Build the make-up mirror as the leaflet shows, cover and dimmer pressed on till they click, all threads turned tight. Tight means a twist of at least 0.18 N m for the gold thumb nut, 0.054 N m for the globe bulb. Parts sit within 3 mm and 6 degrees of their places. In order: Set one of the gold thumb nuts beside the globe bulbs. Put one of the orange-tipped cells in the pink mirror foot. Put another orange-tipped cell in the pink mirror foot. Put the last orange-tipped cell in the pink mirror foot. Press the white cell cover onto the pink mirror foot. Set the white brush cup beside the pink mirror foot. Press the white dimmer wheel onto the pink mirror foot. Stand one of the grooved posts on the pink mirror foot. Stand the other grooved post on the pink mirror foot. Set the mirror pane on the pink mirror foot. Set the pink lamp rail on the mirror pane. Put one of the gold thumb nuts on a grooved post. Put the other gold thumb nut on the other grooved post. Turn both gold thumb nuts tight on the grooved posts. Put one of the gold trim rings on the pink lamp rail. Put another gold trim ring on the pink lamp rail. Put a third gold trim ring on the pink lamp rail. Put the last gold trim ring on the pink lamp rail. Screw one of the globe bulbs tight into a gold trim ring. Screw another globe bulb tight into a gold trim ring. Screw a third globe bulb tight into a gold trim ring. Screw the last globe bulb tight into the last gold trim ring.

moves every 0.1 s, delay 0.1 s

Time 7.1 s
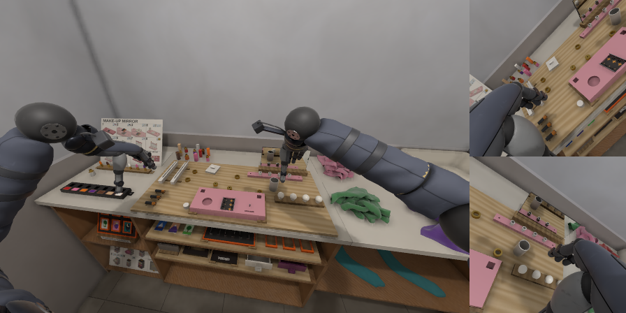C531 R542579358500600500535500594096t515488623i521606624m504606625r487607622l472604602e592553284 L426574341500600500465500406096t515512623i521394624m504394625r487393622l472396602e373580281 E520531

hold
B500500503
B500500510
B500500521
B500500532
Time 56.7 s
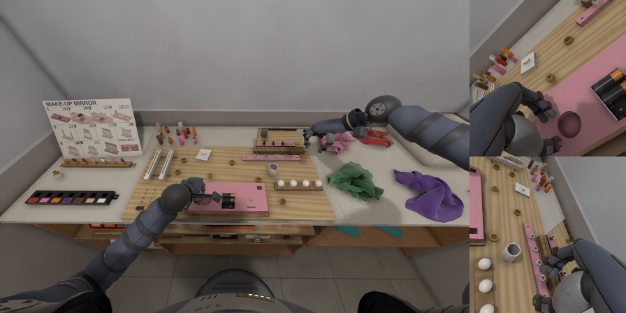C548 R576606356500600500424500565031t516523625i524569626m506570625r490540566l479539560e629556270 L461642322498600500498500400026t515474625i524433626m506432625r490460566l479461560e407626251 E500548

L440499497
L440500497
L440500497
L439500497
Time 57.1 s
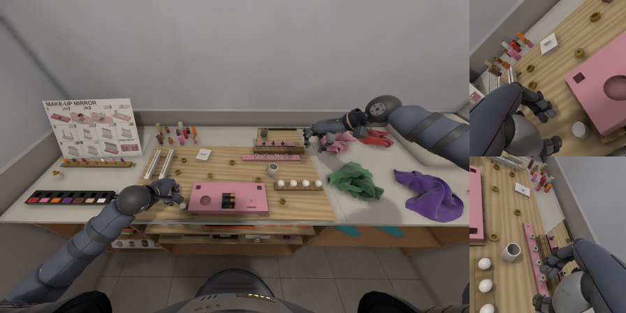C548 R576606356500600500424500565031t516523625i524569626m506570625r490540566l479539560e629556270 L432642321499600500498500400026t515474625i524433626m506432625r490460566l479461560e381609235 E500548

L440500496
L442501497
L448503497
L464508498500500500500
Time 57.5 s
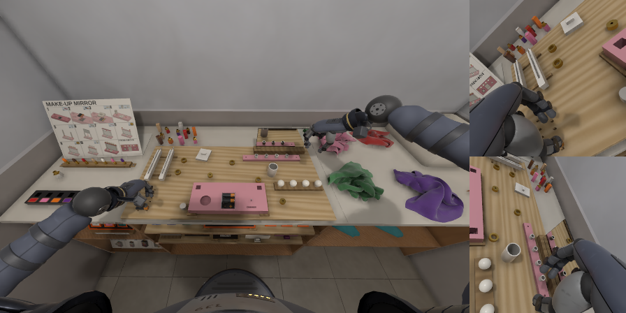C548 R576606356500600500424500565031t516523625i524569626m506570625r490540566l479539560e629556270 L410642320499600500498500400026t515474625i524433626m506432625r490460566l479461560e371594226 E500548

L481511499
L493508500
hold
L500501499
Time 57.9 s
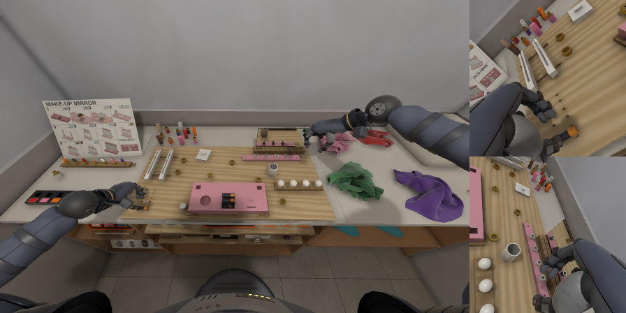C548 R576606356500600500424500565031t516523625i524569626m506570625r490540566l479539560e629556270 L403646319500600500498500400026t515474625i524433626m506432625r490460566l479461560e369589222 E500548

hold
L500501500
L500507499500499499500
L499515498500498499500
L499521498500498500500
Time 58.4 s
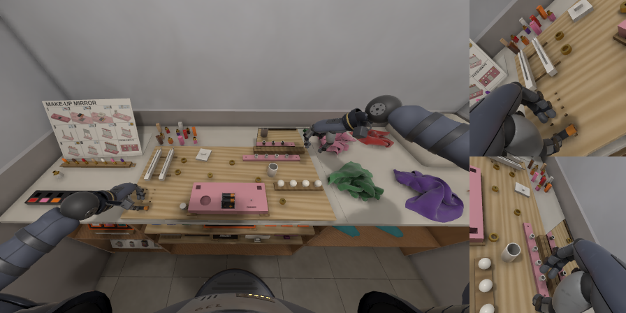C548 R576606356500600500424500565031t516523625i524569626m506570625r490540566l479539560e629556270 L403648319500600500499500400026t515474625i524433626m506432625r490460566l479461560e369590221 E500548

L500523499
L500519500
L500513500
L500506500
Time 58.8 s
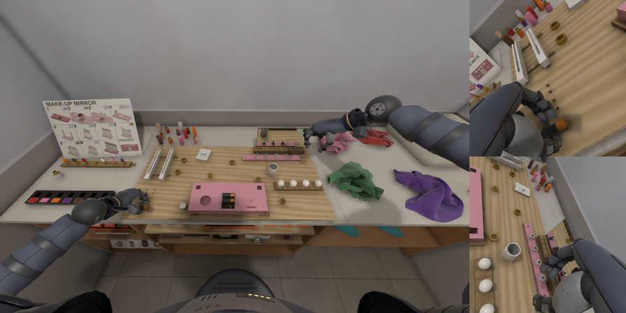C548 R576606356500600500424500565031t516523625i524569626m506570625r490540566l479539560e629556270 L402656319500600500500500400026t515474625i524433626m506432625r490460566l479461560e372595220 E500548

hold
hold
Lt500494500i500505500m500504500
Lm500505500
Lt500493500i500506500m500505500
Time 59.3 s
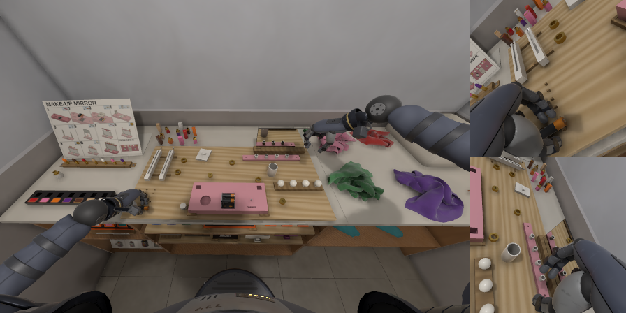C548 R576606356500600500424500565031t516523625i524569626m506570625r490540566l479539560e629556270 L402657319500600500500500400025t515473625i524434626m506433625r490460566l479461560e372596220 E500548

Lt500493500i500506500m500505500
Lt500493500i500506500m500505500
Lt500492499i500501500m500505500
Lt500496499
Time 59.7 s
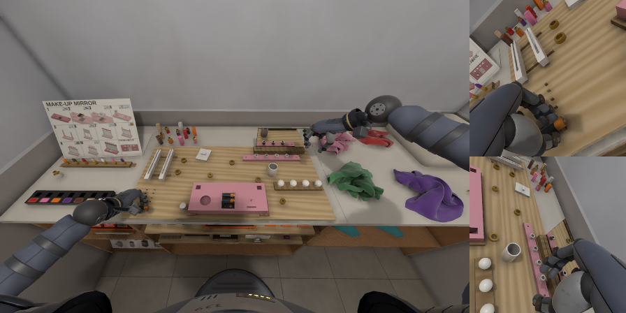C548 R576606356500600500424500565031t516523625i524569626m506570625r490540566l479539560e629556270 L402657319500600500500500400013t515468626i524440626m506440626r490460566l479461560e372595221 E500548

Lt501491497i499505498m500503498l500500499
Lt501486495i499509497m499505497r500500497l500500497
Lt501482494i498510497m499507496l501500497
L500500500r500500497
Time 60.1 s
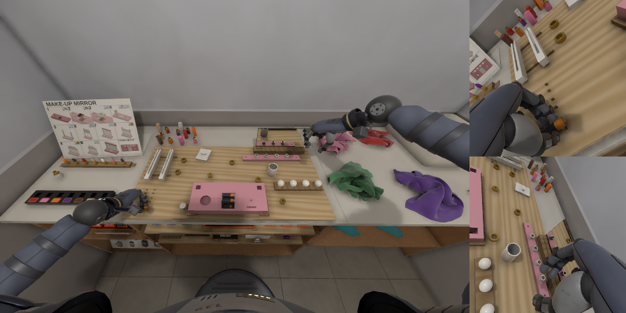C548 R576606356500600500424500565031t516523625i524569626m506570625r490540566l479539560e629556270 L402657319500600500500500400010t515466625i524441626m506441625r490460565l479461558e372596221 E500548

L501492500r500500497l501499498
L506484500t502486496i499508498m500506498l501500498
L524480500t502488496i499506498m500505498r500500497l500500498
L544479500r500500497l500500498
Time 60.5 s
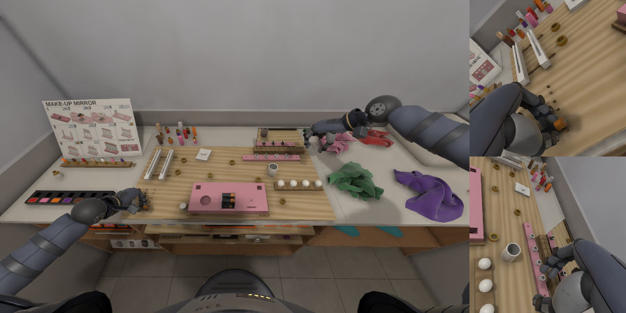C548 R576606356500600500424500565031t516523625i524569626m506570625r490540566l479539560e629556270 L405653318500600500500500400010t514466625i524442626m506441625r490460561l479460555e373596221 E500548

L556480500l500500498
L560482500t502486496i499507498r500499497l500499498
L561485500t502485495i499508497m500506497
L561488500t502483495i499509497m500507497l500499499
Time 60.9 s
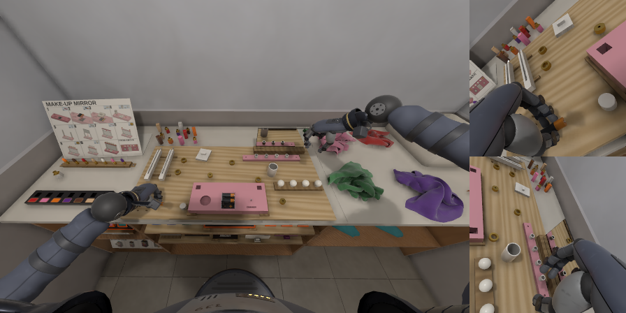C548 R576606356500600500424500565031t516523625i524569626m506570625r490540566l479539560e629556270 L428645318500600500500500400010t515466625i524441626m506441625r490459557l479460552e382610231 E500548

L562492499r500499499l500499499
L562494499
L562496499500501499500r499499499l500499499
L562498500
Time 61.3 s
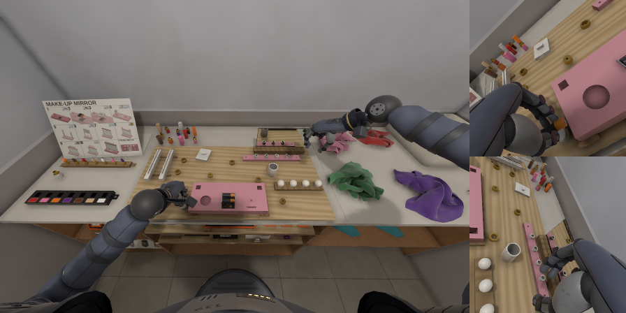C548 R576606356500600500424500565031t516523625i524569626m506570625r490540566l479539560e629556270 L455641318500600500500500400009t515466625i524442626m507441625r490458556l478459551e401624244 E500548

L560500500
L557501499
L552503499
L545504499t502488496i498506498m499505498r500499500e536505514
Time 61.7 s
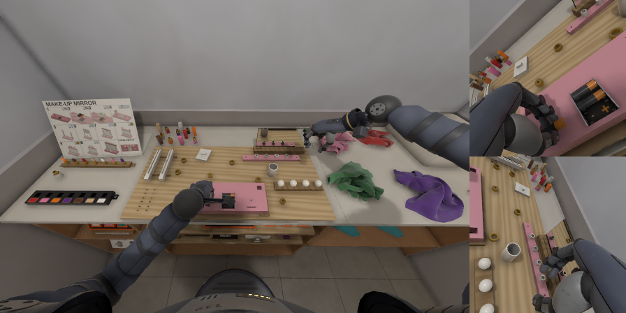C548 R576606356500600500424500565031t516523625i524569626m506570625r490540566l479539560e629556270 L477641318500600500499500400009t515466625i524442626m507441625r490458556l478458551e418630251 E500548

L533507499
L520509500
L509507500
hold
